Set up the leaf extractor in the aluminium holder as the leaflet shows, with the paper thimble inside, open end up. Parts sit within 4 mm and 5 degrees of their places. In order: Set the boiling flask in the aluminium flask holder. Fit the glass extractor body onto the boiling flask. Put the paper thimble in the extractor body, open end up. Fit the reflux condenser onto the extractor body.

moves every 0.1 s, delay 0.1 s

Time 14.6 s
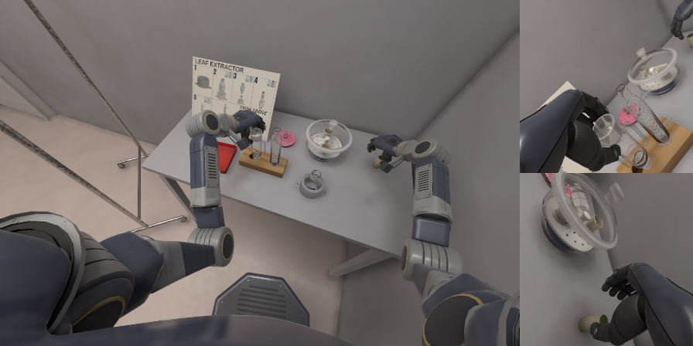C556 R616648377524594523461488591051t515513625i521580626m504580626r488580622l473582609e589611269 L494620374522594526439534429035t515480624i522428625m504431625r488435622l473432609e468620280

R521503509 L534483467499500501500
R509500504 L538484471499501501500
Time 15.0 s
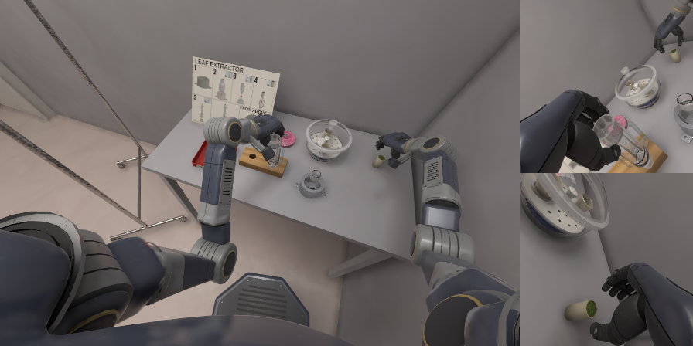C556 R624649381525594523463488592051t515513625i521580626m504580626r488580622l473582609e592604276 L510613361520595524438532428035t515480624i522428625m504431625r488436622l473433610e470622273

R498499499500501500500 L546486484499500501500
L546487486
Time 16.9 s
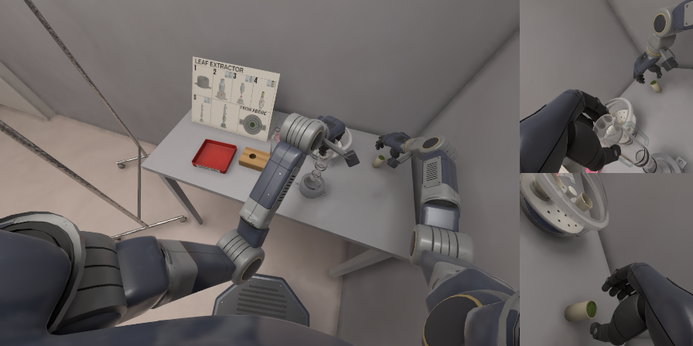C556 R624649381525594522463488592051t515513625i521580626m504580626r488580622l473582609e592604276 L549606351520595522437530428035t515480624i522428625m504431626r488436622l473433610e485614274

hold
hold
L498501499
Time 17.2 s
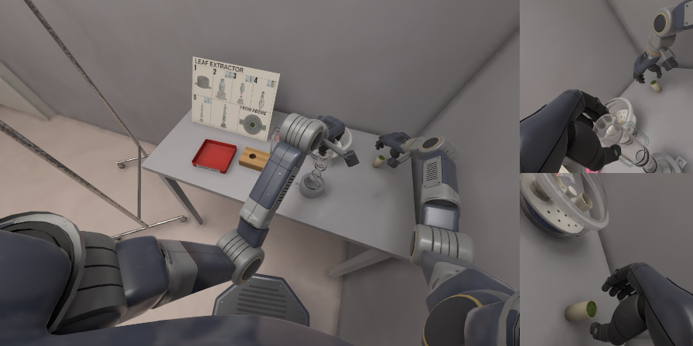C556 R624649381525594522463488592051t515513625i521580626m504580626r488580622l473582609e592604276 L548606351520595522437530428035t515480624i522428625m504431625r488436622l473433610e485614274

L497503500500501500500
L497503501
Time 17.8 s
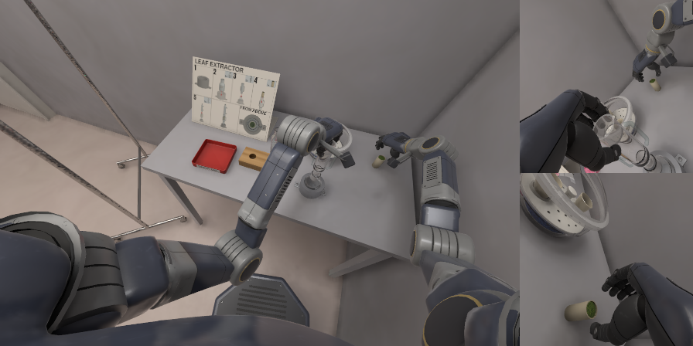C556 R624649381525594522463488592051t515513625i521580626m504580626r488580622l473582609e592604276 L548608351520595522436530429035t515480624i522428625m504431625r488436622l473433610e484615273

hold
L500500500500501500500
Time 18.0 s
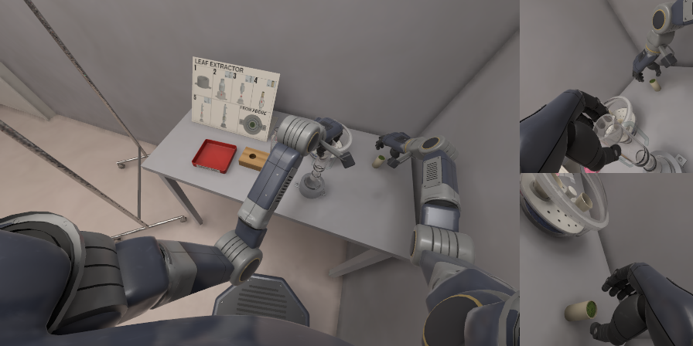C556 R624649381525594522463488592051t515513625i521580626m504580626r488580622l473582609e592604276 L548608351520595522436530429035t515480624i522428625m504431625r488436622l473433610e484615274

L500504500
L499508499
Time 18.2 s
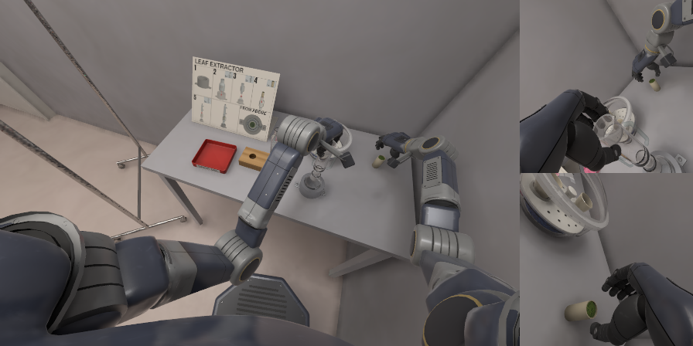C556 R624649381525594522463488592051t515513625i521580626m504580626r488580622l473582609e592604276 L548608352520596522436530429035t515480624i522428625m504431625r488436622l473433610e484615274

L498506499
hold
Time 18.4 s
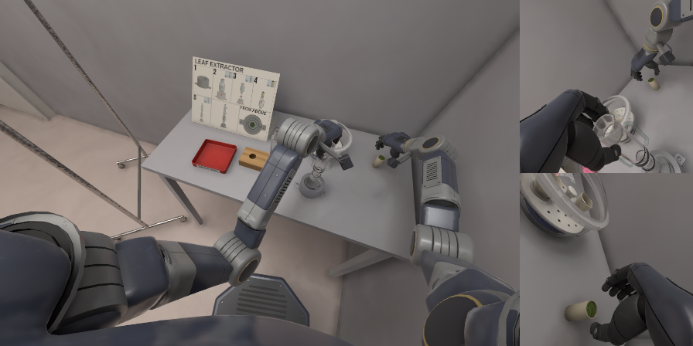C556 R624649381525594522463488592051t515513625i521580626m504580626r488580622l473582609e592604276 L548611352520596522435529430035t515480624i522428625m504431625r488436622l473433610e483616273

hold
hold
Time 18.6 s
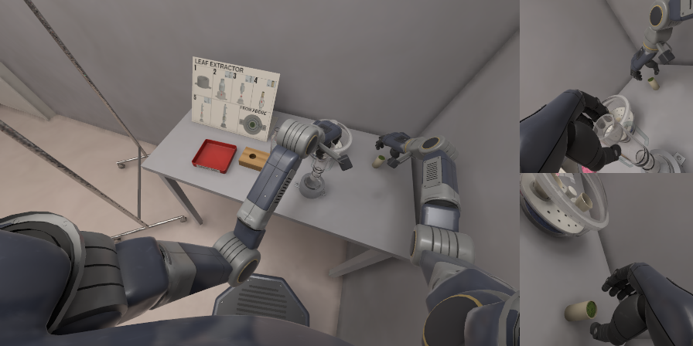C556 R624649381525594522463488592051t515513625i521580626m504580626r488580622l473582609e592604276 L548611352520596522435530430035t515480624i522428625m504431625r488436622l473433610e483616273

L499504499
L499509499
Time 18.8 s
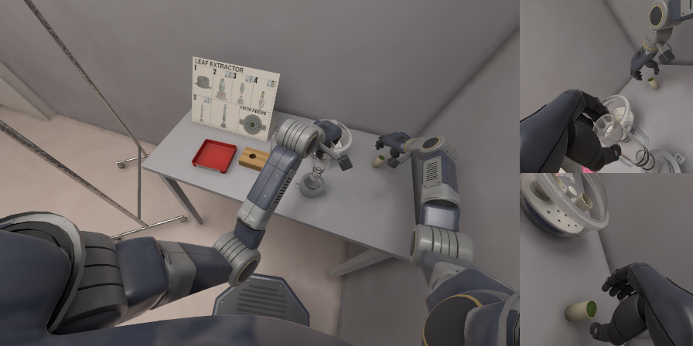C556 R624649381525594522463488592051t515513625i521580626m504580626r488580622l473582609e592604276 L548611352520596522436530430035t515480624i522428625m504431625r488436622l473433610e483616273

L499511499
L499508499
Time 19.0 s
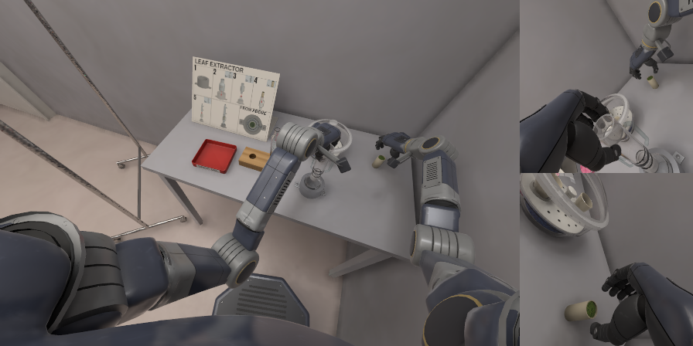C556 R624649381525594522463488592051t515513625i521580626m504580626r488580622l473582609e592604276 L548613352520596522435530430035t515480624i522428625m504431625r488436622l473433610e482616272

L499504499
hold
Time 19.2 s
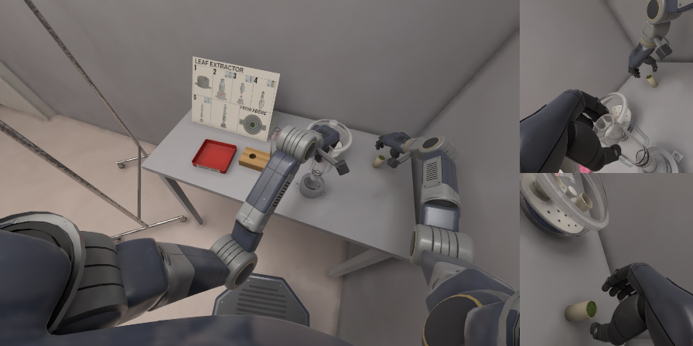C556 R624649381525594522463488592051t515513625i521580626m504580626r488580622l473582609e592604276 L548615352520596522436530430035t515480624i522428625m504431625r488436622l473433610e481617272

hold
R498506498t500505500i500495500m500495500r500496500l500497500 L498500499t502480496i499512498m500506498
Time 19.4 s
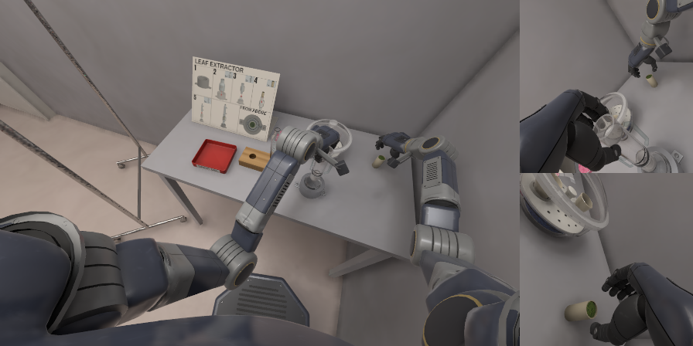C556 R624649381525594522463488592051t515513625i521580626m504580626r488580622l473582609e592604276 L548615352520596522436530430035t515480624i522428625m504431625r488436622l473433610e481617272

R498514498i500494500r500495500l500496500 Lt501493499i499504499m500502499
R498517498t500505500i500493500m500494500r500495500 L499500499t500501500i500499500m500499500r500499500l500499500
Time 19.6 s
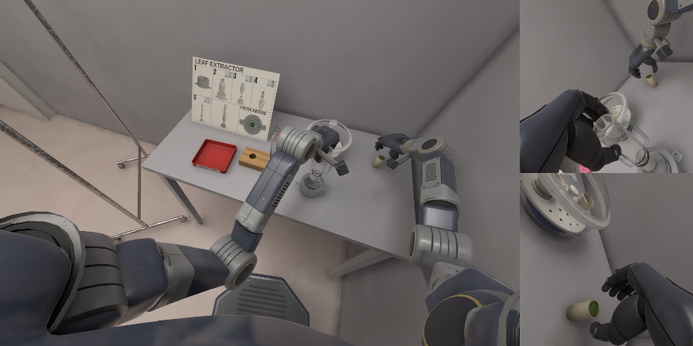C556 R624652381525594522463488592047t515515625i521577626m504577626r488578622l473581609e592605276 L548615352520595522436530430036t516480624i522428626m504431626r488436622l473433610e481617272

R499514499t500505500i500492500m500494500r500495500l500496500 L499500499499500500500t500502500i500498500m500498500r500497500l500497500
R499508499t500505500i500492500m500494500r500495500l500496500 L499498499t500503500i500497500m500497500r500496500l500496500
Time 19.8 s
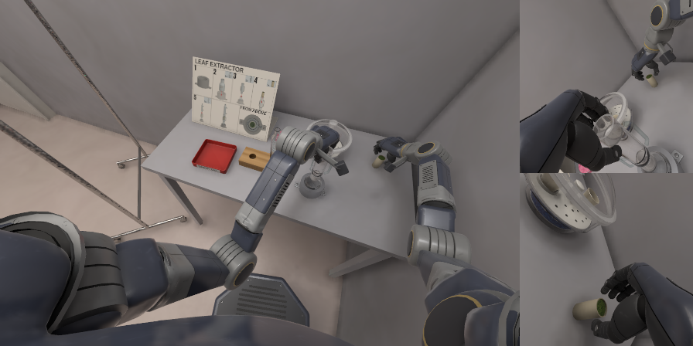C556 R624655380525594522464488592040t515518625i521573626m504574626r488575622l473578609e591605276 L548616352520596522436530429039t516482624i521426626m504430626r488435622l472433610e481617272

Rt500505500i500492500m500494500r500494500l500496500 L499495499t500504500i500496500m500496500r500495500l500495500
Rt500505500i500492500m500494500r500494500l500496500 L499489499t500510500i500489500m500487500r500485500l500482500
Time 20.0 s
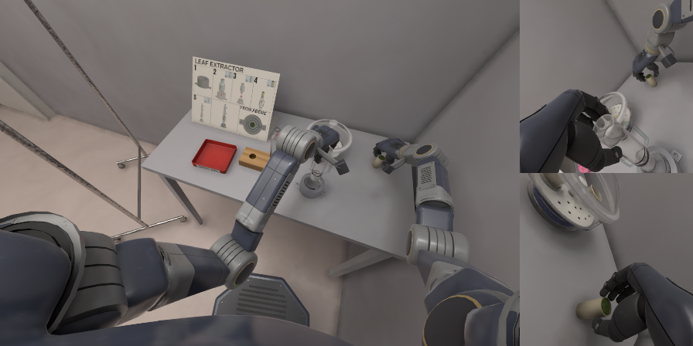C556 R624657380525594522464488592032t515521625i521567626m504570626r488572622l473576609e590605276 L548615352520596521436529429042t516483624i521425626m504428626r488432622l472430610e481617272

Rt500505500i500492500m500494500r500494500l500496500 L499484499t499511500i500488500m500485500r500486501l500481500
Rt500501499i500496499m500494499r500494500l500496500 L498478499r500487500
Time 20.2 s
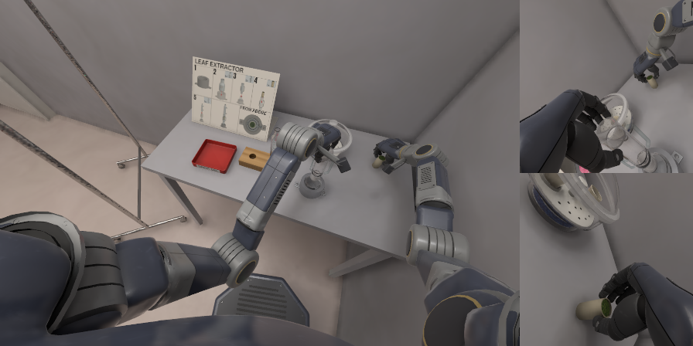C556 R624657380525594522464488592026t515523625i521564626m504566626r488568622l473573609e590605276 L548612352520596521436529429054t516489625i521418626m504421626r488424622l472419610e482617273

Ri500498499m500494500r500494500l500496500 L498474499r500491500
Rt501507499i499494499m500499500r500490500l500490500 L495480502t500501500r500494499l500498500
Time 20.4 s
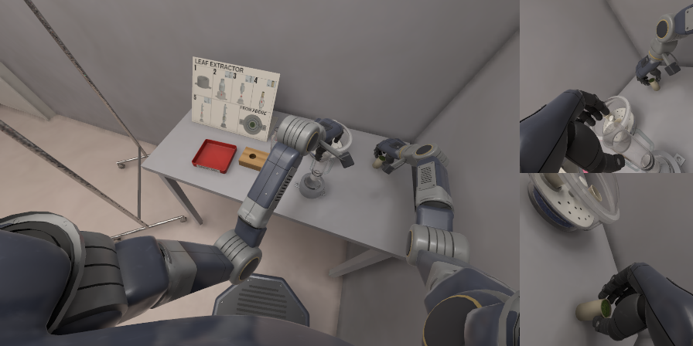C556 R624657380525594522464488592025t514522625i521562626m504563626r488564622l473571609e590605276 L548607352520596521436529429066t515494625i521413626m504413626r488417622l472411609e484615274

Rt501511499i499493499l500487500 L491489505501501501500
Rt501510499m500501499 L482496512502503502500
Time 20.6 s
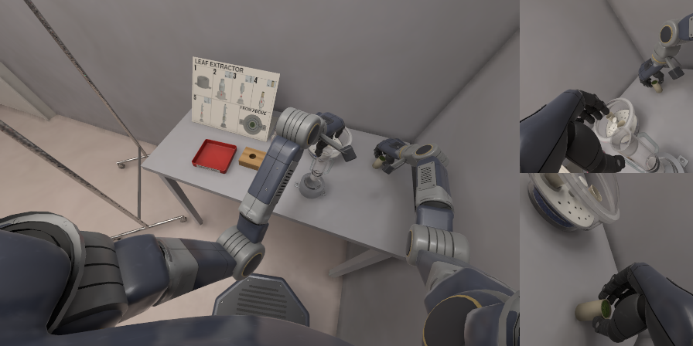C556 R624657380525594522464488592025t515523625i521562627m504563626r488559622l472565610e590605276 L547604353520596521435529430067t515495624i521412626m504413626r488413622l472410609e485613276

Rt501508499m500499499 L472500518503506503500
R498497500 L465502523504508505500e492499513
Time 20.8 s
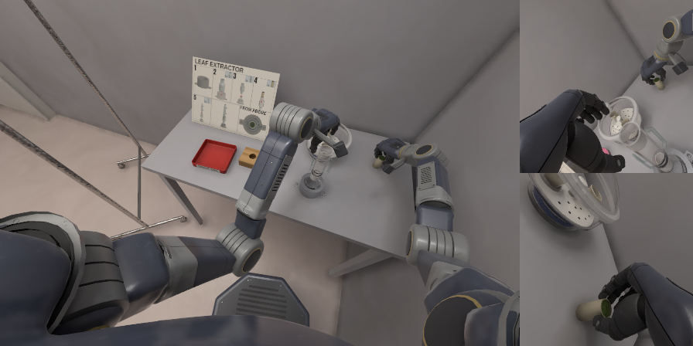C556 R624657380525594522463488592024t515524625i521562627m504564626r488556622l472558609e590605276 L542603356519596522432529432067t515495625i521412626m504412626r488412621l473411609e485613278

R498495500 L462504526505509506500
R499489499 L461505527505509506500
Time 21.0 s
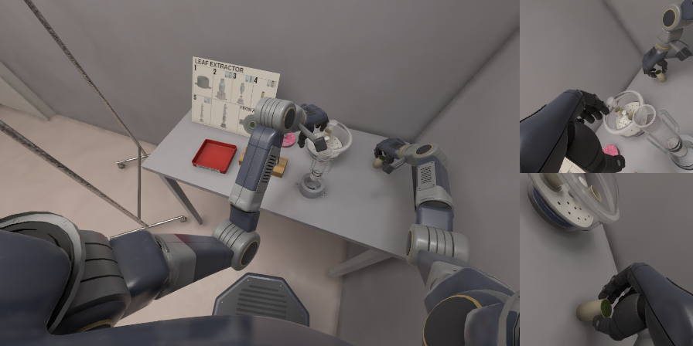C556 R624656381525594522463488592024t515523625i521562627m504564626r488555622l472557609e591605276 L534604361516596524427528438067t515495625i521412626m504412626r488412621l473411609e483613280

R499483498 L460506527505509505500
R495479497t501509498 L463505525506508505500
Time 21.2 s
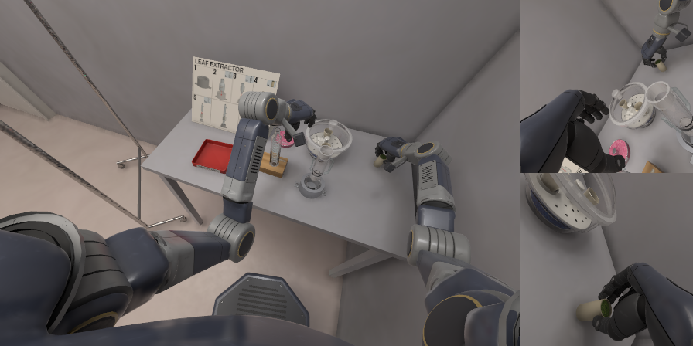C556 R624654380525594522463488592024t515523625i521562627m504564626r488555622l472557609e591605276 L526605368513595527422527444067t515495625i521412626m504412626r488412621l473411609e480613284

R490476495 L466504523505507504500
R480470491 L475503517503505503500
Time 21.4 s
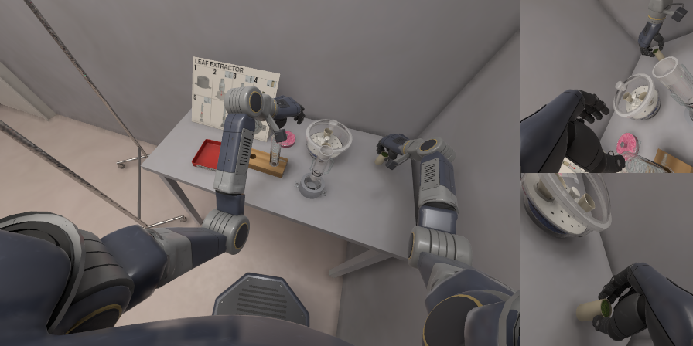C556 R622649380525594522463488592024t515524625i521562627m504564626r488555622l472557609e591605275 L518607373512595530417526450067t515495625i521412626m504412626r488412621l473411609e477612287

R471465488500499500500 L483502510502503501500
R466463486500495500500 L492500504
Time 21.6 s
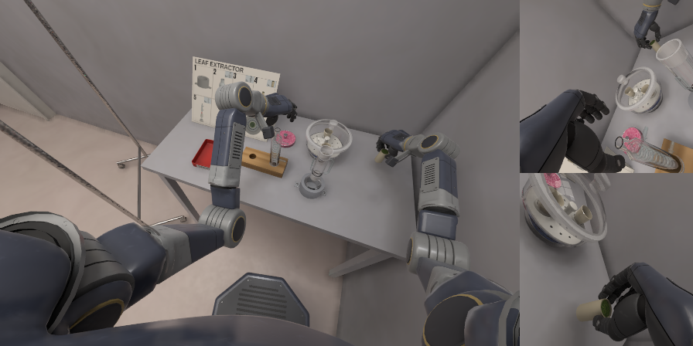C556 R617642378525594523463488592024t515524625i521562627m504564626r488555622l472557609e591607272 L513607377511594532415526454067t515495625i521412626m504412626r488412621l473411609e475611290

R463462485500491501500
R461463484499489501500 L499499499
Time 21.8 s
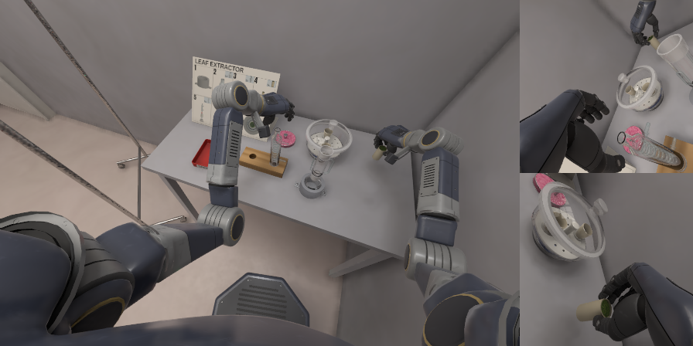C556 R610634375524594524459488590024t515524625i521562627m504564626r488555622l472557609e590610270 L512607378512594532415526454067t515495625i521412626m504412626r488412621l473411609e474611291

R461464484499488501500e504498498 L499500499
R461464484499487501500
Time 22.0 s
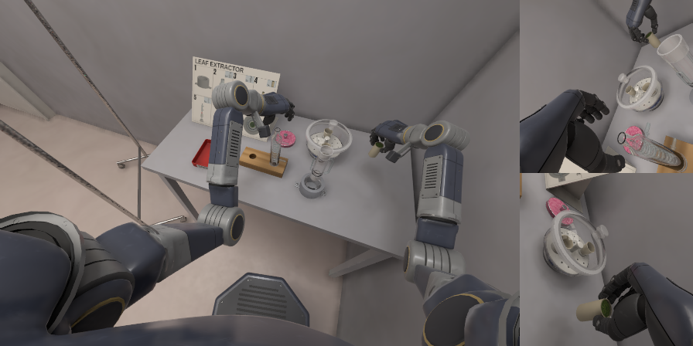C556 R601626371522594526451488587024t515524625i521562627m504564626r488555622l472557609e589611269 L512607378512594532415526454067t515495625i521412626m504412626r488412621l473411609e474611291

R461464484499486501500
R459465484499486501500
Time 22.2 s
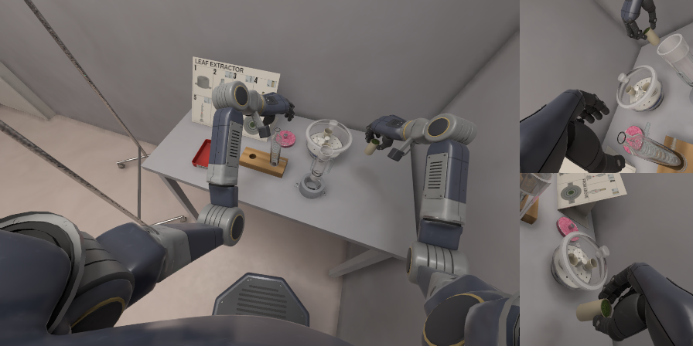C556 R593618368519594527443488582024t515524625i521562627m504564626r488555622l472557609e591610268 L512608378511594532415526454067t515495625i521412626m504412626r488412621l473411609e474611291

R458466484499486501500
R458467484499486501500
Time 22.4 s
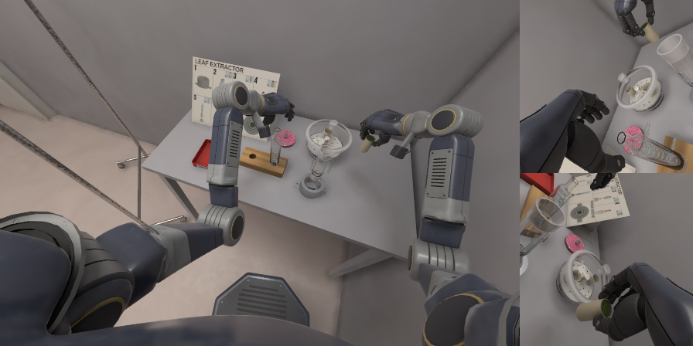C556 R584611364515595528435488575024t515524625i521562627m504564626r488555622l472557609e591609269 L512608378511594532415526454067t515495625i521412626m504412626r488412621l473411609e474611291

R458468484499486501500
R457470484499486501500
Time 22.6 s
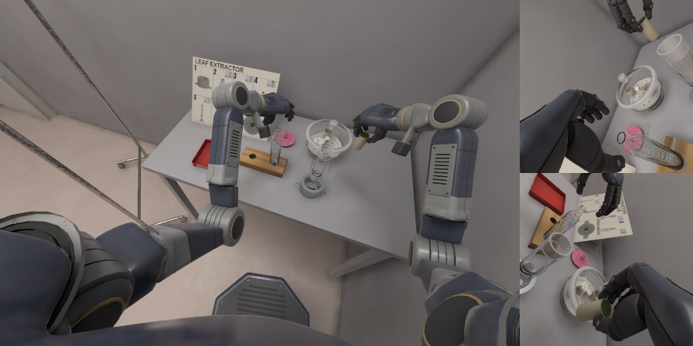C556 R575604361512595529428488568024t515524625i521562627m504564626r488555622l472557609e591607272 L512608378511594532415526454067t515495625i521412626m504412626r488412621l473411609e474611291

R456472483499488501500
R455477483499490501500
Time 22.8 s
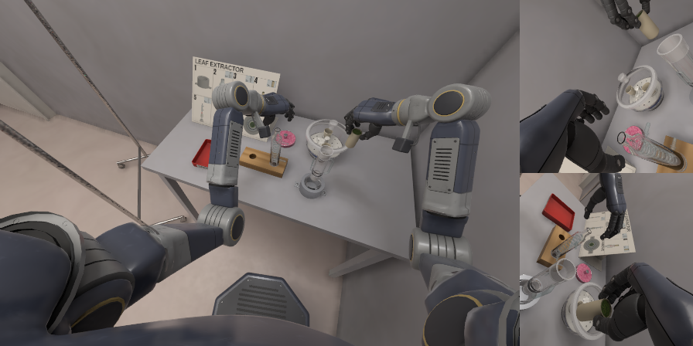C556 R566597357509595530421488560024t515524625i521562627m504564626r488555622l472557609e592605275 L512608378511594532415526454067t515495625i521412626m504412626r488412621l473411609e474611291

R457482484499492501500e497493512
R467490488500495501500t500508498
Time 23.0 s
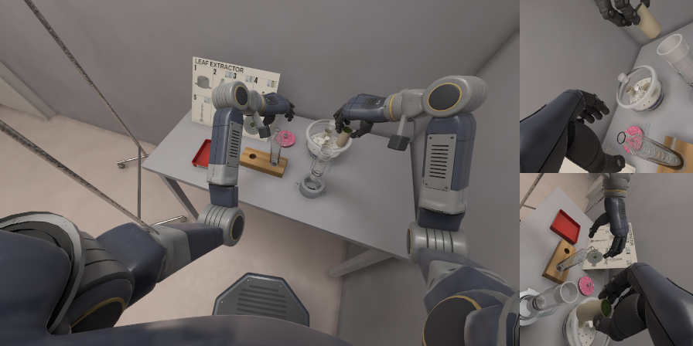C556 R556593354506595530417488555024t515524625i521562627m504564626r488555622l472557609e591604278 L512608378511594532415526454067t515495625i521412626m504412626r488412621l473411609e474611291

R478496492
R488499495
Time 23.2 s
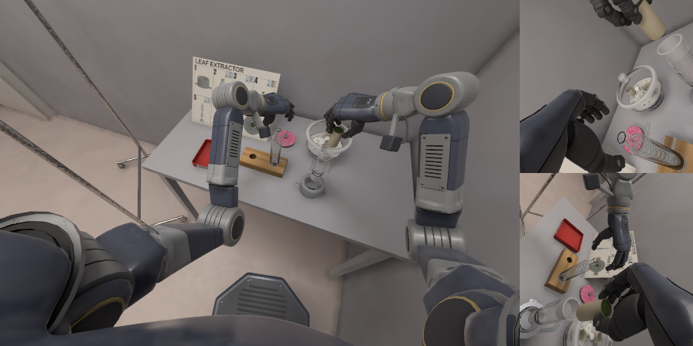C556 R550591351505595530416487553024t514524625i521562627m504564626r488555622l472557609e590603279 L512608378512594532415526454067t515495625i521412626m504412626r488412621l473411609e474611291

hold
hold
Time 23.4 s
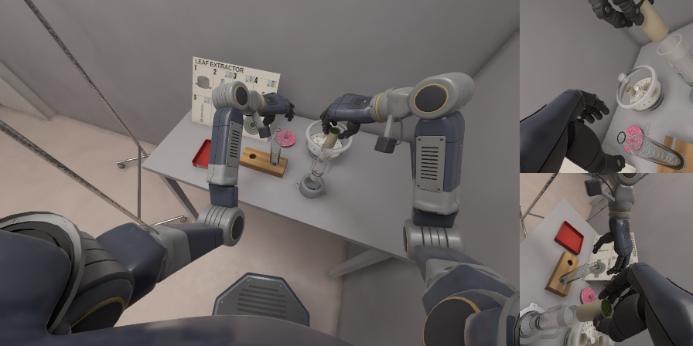C556 R548591351504595530416487553024t514524624i521562627m504564626r488555622l472557609e589603280 L512608378511594532415526454067t515495625i521412626m504412626r488412621l473411609e474611291

hold
R500506500
R500513499
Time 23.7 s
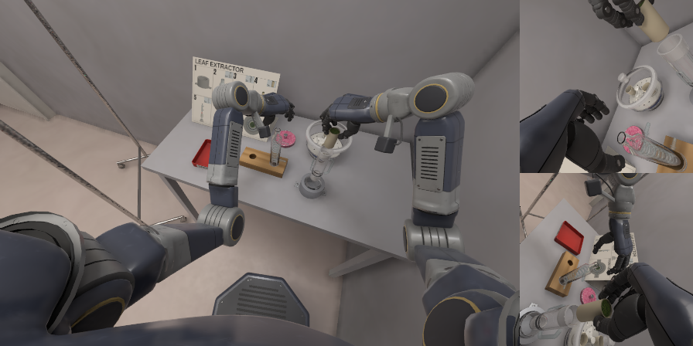C556 R548591351504595530416487553024t514524624i521562627m504564626r488555622l472557609e589603280 L512608378511594532415526454067t515495625i521412626m504412626r488412621l473411609e474611291

R500514499
R499513499
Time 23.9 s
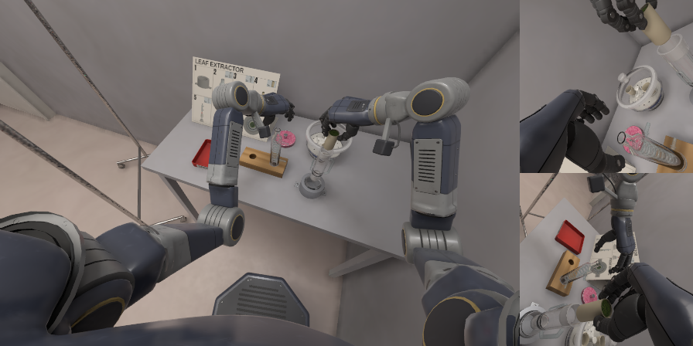C556 R548594351504595530416487553024t514524624i521562627m504564626r488555622l472557609e588605278 L512608378511594532415526454067t515495625i521412626m504412626r488412621l473411609e474611291

R499515498
R499515497
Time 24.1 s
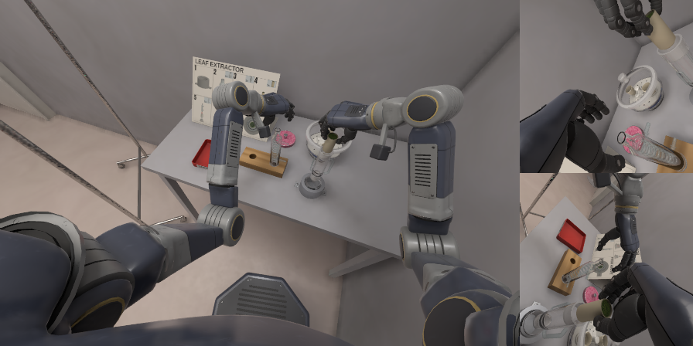C556 R548597351504595530416487553024t514524624i521562627m504564626r488555622l472557609e588607276 L512608378511594532415526454067t515495625i521412626m504412626r488412621l473411609e474611291

R499516498
R500515499
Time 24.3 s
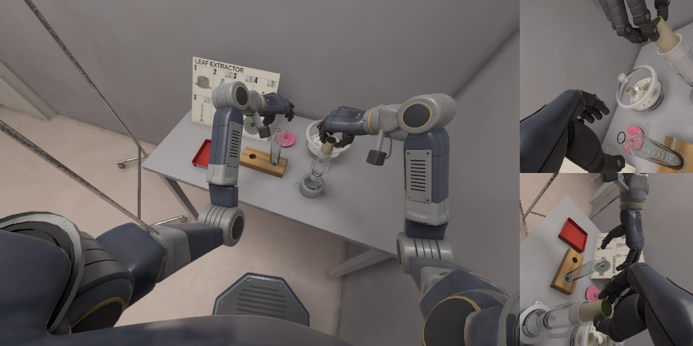C556 R548601351504595530416487553024t514524624i521562627m504564626r488555622l472557609e587609274 L512608378511594532415526454067t515495625i521412626m504412626r488412621l473411609e474611291

R500512499
R499509499
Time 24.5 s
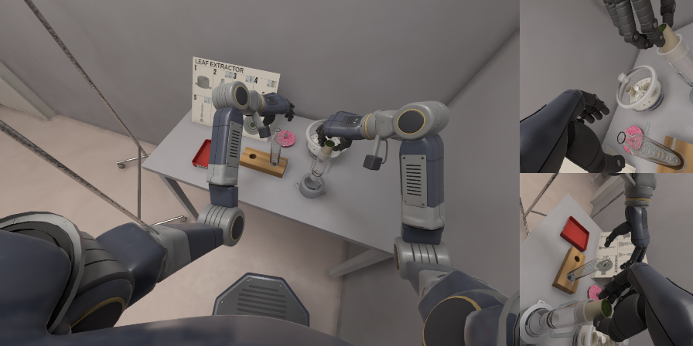C556 R548605351504595530416487553024t514524624i521562627m504564626r488555622l472557609e585611272 L512608378511594532415526454067t515495625i521412626m504412626r488412621l473411609e474611291

R499505499
hold
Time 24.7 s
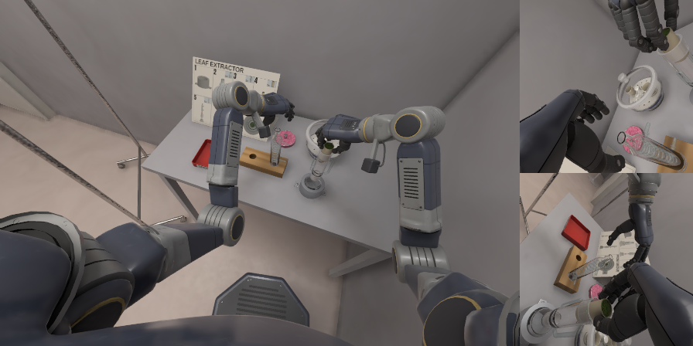C556 R548607351504595530416487553024t514524624i521562627m504564626r488555622l472557609e585613270 L512608378511594532415526454067t515495625i521412626m504412626r488412621l473411609e474611291

hold
hold
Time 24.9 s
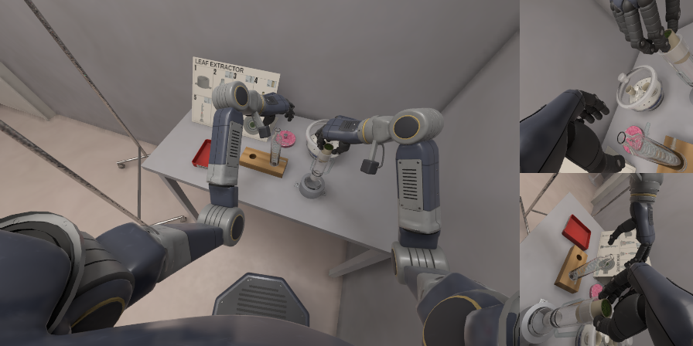C556 R548607351504595530416487553024t514524624i521562627m504564626r488555622l472557609e584613270 L512608378511594532415526454067t515495625i521412626m504412626r488412621l473411609e474611291

R499498499t501504500i500496499 L499505499t500495500i500504500m500505500r500505500l500503500
Rt501500500i500499500m500499500 L499513499l500503500
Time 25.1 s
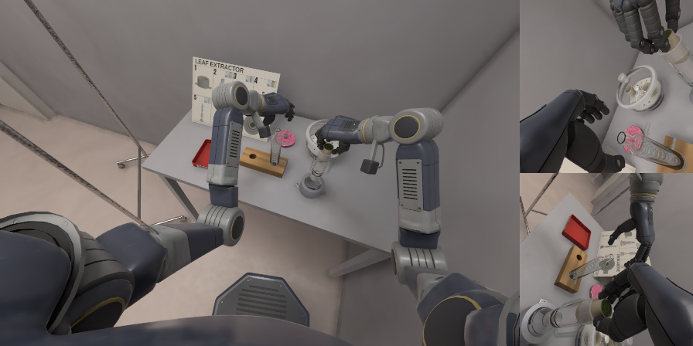C556 R548607351504595530416487553024t514524624i521562627m504564626r488555622l472557609e584613270 L512608378512594532415526454067t515494625i521412626m504413626r488412621l473412609e474611291

Rt500499500i500502500m500502500r500502500l500502500 L500522499i500504500m500505500r500505500l500502499
Rt500498500i500503500m500503500r500503500l500503500 L500529499t500496500i500505500m500505500r500505500
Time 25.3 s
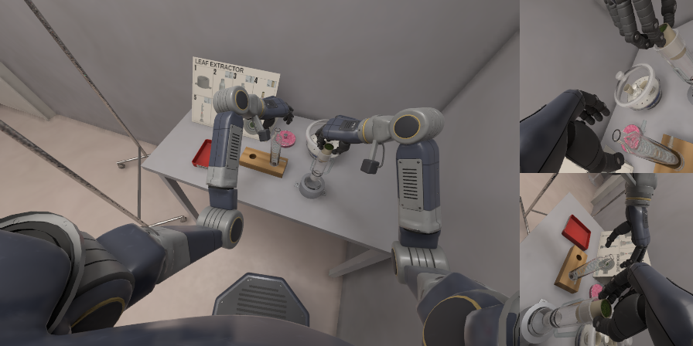C556 R548607351504595530416487553026t514522625i521562627m504564626r488555622l472557609e585613270 L512612378511594532415526454059t515491625i521416626m504417626r488416621l473417611e474612290

R499498499t500497500i500504500m500505500r500505500l500505500 L499532499t500496500m500505500r500505500
R499496499t500493500i500510499m500508500r500511500l501508500 L499530499t500496500i500505500m500505500r500505500l499503499e497508488
